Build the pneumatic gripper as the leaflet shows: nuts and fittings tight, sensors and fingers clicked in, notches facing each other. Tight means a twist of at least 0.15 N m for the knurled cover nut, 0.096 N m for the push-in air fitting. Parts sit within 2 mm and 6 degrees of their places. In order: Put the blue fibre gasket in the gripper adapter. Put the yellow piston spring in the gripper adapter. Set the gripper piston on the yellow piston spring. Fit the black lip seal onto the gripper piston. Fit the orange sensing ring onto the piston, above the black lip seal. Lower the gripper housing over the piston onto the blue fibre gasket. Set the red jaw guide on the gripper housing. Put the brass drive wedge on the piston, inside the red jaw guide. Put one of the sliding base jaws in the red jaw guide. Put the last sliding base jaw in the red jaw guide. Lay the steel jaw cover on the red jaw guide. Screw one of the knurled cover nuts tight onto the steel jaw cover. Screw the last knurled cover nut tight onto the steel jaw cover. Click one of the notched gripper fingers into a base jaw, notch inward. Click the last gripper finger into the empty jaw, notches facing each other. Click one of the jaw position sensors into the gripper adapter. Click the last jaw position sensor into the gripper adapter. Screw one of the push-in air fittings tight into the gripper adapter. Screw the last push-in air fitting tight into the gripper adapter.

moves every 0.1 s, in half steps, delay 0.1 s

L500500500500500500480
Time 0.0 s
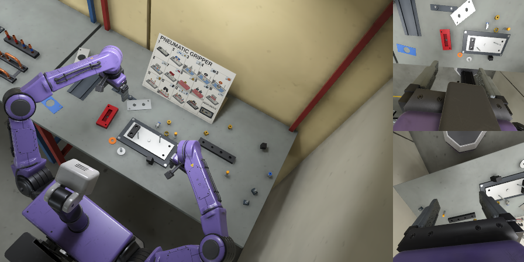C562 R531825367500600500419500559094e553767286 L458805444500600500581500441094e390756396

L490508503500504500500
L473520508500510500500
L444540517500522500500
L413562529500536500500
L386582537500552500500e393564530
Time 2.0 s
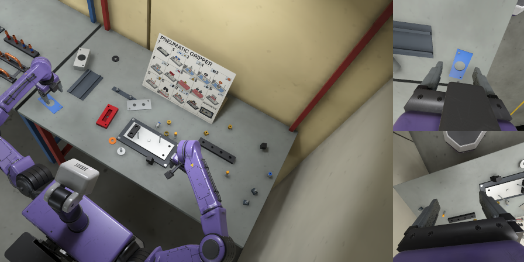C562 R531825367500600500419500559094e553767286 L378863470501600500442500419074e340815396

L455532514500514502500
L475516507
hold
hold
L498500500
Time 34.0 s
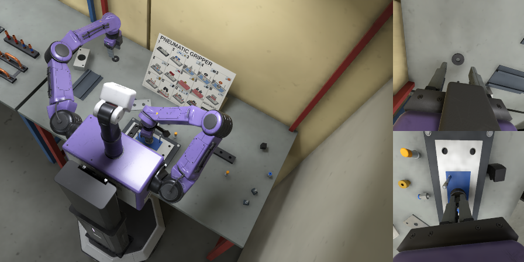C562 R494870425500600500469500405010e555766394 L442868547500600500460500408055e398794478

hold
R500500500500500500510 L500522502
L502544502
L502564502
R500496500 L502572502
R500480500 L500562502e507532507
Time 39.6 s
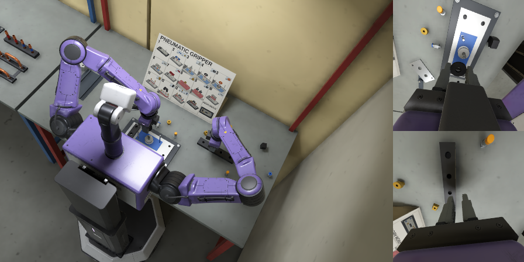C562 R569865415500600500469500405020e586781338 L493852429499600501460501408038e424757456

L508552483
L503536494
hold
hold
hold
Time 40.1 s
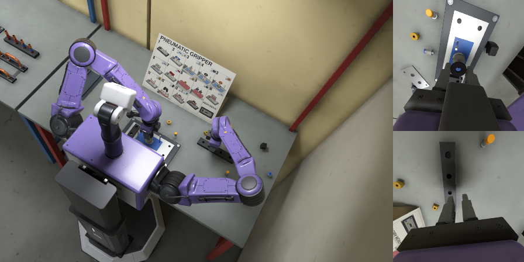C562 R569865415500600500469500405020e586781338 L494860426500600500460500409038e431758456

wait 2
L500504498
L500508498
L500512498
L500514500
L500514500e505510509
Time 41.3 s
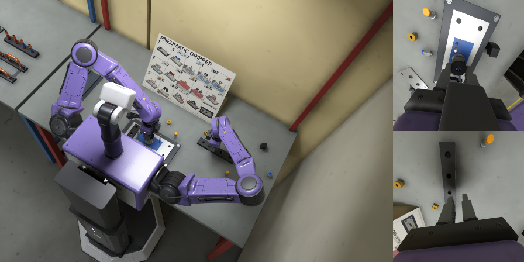C562 R569865415500600500469500405020e586781338 L494863425500600500460500409036e433760457

hold
hold
hold
hold
L500494500
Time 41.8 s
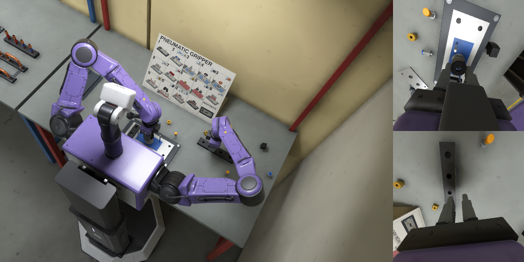C562 R569865415500600500469500405020e586781338 L494862425500600500460500409036e433760456

L500490500
hold
hold
hold
hold
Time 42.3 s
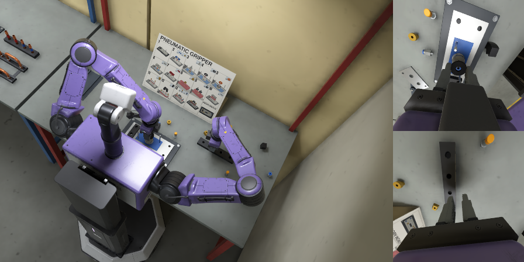C562 R569865415500600500469500405020e586781338 L494861425500600500460500409036e432759456

L498500500
L496504501
L494508501
L496512502
L498514500
L500514500
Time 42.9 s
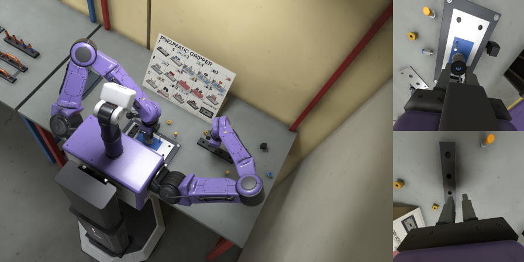C562 R569865415500600500469500405020e586781338 L494862426500600500460500409036e432759456

L500514500
L500514500
L498514500
L500514500
L500514500
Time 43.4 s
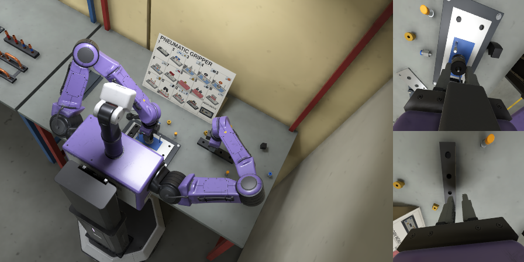C562 R569865415500600500469500405020e586781338 L494865426500600500460500409036e434760456

L500500500
hold
hold
hold
hold
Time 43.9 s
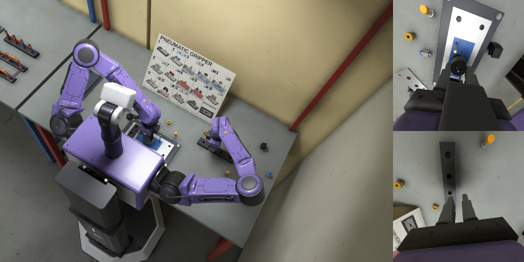C562 R569865415500600500469500405020e586781338 L494865426500600500460500409036e434760456

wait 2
L500504500
L500508500
L500514500
L500518500
L500500500
hold
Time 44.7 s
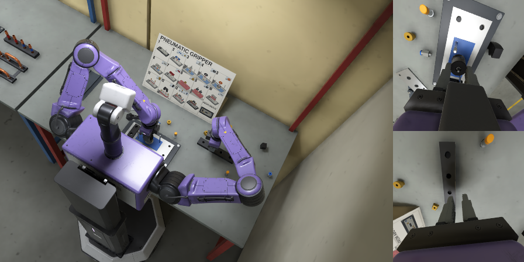C562 R569865415500600500469500405020e586781338 L494866425500600500460500409036e434760456

hold
hold
hold
hold
L500498502
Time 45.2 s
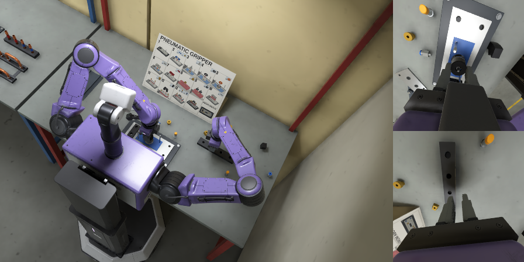C562 R569865415500600500469500405020e586781338 L494865425500600500460500409036e434760456

L500492500
L498482500
L498476500
L500476500
L500482500
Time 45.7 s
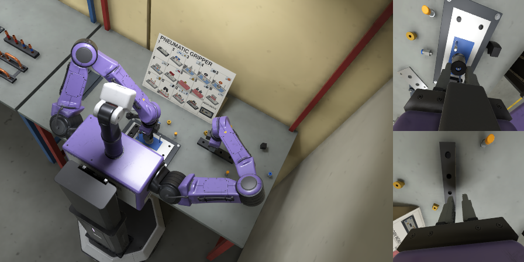C562 R569865415500600500469500405020e586781338 L494863426500600500460500409036e433759456

hold
hold
hold
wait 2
L500504500500500498500
L500508500
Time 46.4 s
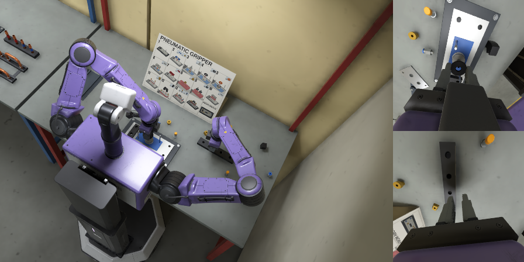C562 R569865415500600500469500405020e586781338 L494861426500600500460500409036e431758455

L500512500
L500514500
L500514500
L500516500
L500516500
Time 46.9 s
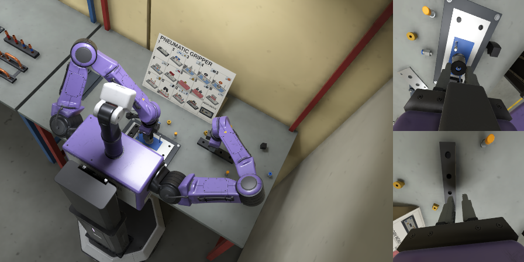C562 R569865415500600500469500405020e586781338 L494863426501600500460500409036e432759456

L500516500
L500514500
L500514500
L500514500
L500514500
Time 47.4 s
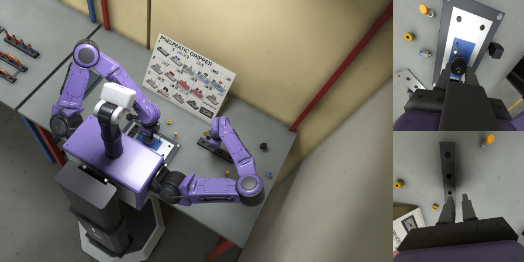C562 R569865415500600500469500405020e586781338 L494866426501600500460500409036e434760456

L500514500
L500514500
L500514500
L500514500e507510507
L498514500e507510507
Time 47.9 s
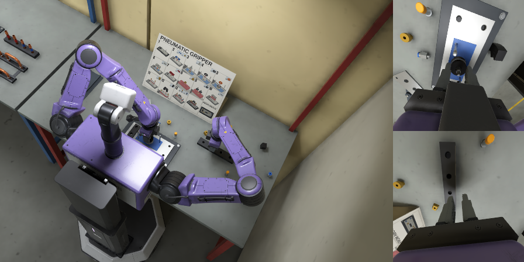C562 R569865415500600500469500405020e586781338 L494869426501600500460500409036e436760456

L498514500
hold
hold
hold
hold
L500502500500500500510
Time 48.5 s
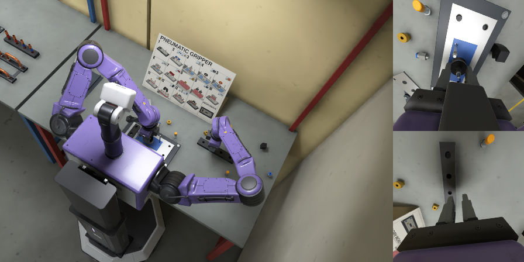C562 R569865415500600500469500405020e586781338 L494871426501600500460500409036e437762457

hold
hold
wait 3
L500488500
L500468500
R488496504500498500532 L500438500
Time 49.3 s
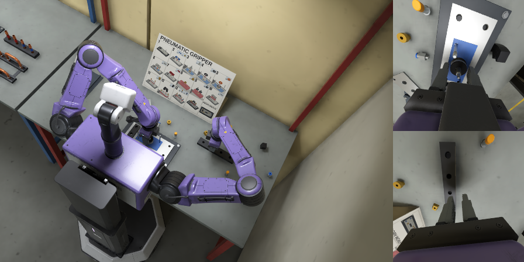C562 R569865415500600500469500405020e586781338 L494871426501600500460500409046e437762457

R470490506500496500500 L498408500
R437482514500492500500 L493396509
R402472525500488500500 L483398526e420482504
R371464533500482500500 L470424550e413498517
R352458537500478500500 L456458578
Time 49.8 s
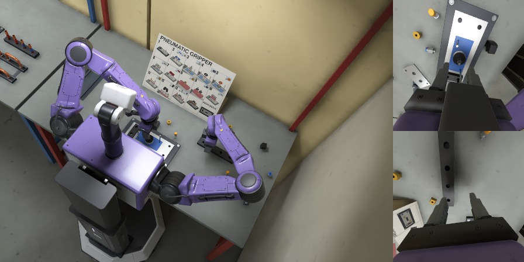C562 R562863417500600500472500404052e586778342 L493856427501600500460501408046e427757455

R340456539500474500500 L441492604
R333456535500472502500 L430514628
R329462534500470502500 L421526641e390554540
R327468532500468502500 L416532648e388562537
R324476531500466502500 L415534652e391568530
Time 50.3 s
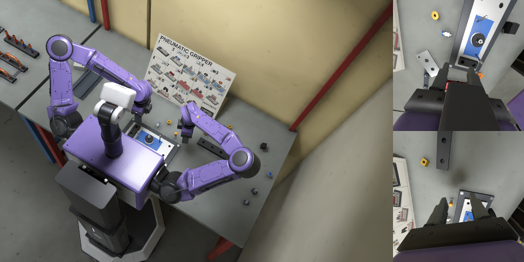C562 R533855424502600500487500401052e578768361 L483852446501600500460500409046e408762462

R324484529500466502500 L415534652e398568521
R324490527501466504500 L413534654e405568512
R322496525501466504500 L413534654e418568508
R325500522501468504500 L413534652e430564505
R331508520500470502500 L414534650e444560505
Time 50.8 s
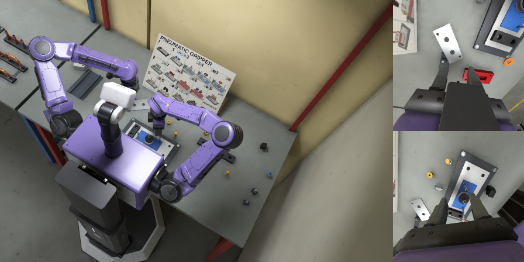C562 R501851430502600500509500400052e562763384 L467858475502600499459500409046e388775466

R347524518500474502500 L419532641e458552503
R367546513500476502500 L428528628e470544504
R388566510501480504500 L441524604e482532504
R410580507501484504500 L456518580502500502500e491522505
R430578507500488502500 L471512554e497514504
